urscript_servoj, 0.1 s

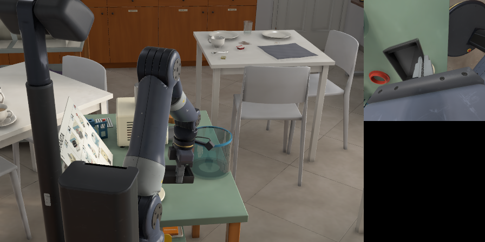R joints 8 32 98 7 53 54, 451 -31 100, -5 10 -99, -91 -40 0, 3. Torso joints 422. Base. Camera -881 -297 951, 89 17 -43, 20 -98 1
servoj([0.1345, 0.5575, 1.7166, 0.1186, 0.9293, 0.9462])
rq_move(248)
set_torso([0.422])
set_base([0.000, 0.000, 0.0000])

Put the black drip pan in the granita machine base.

servoj([0.0999, 0.4500, 1.7269, 0.0932, 0.9977, 1.1409])
rq_move(255)
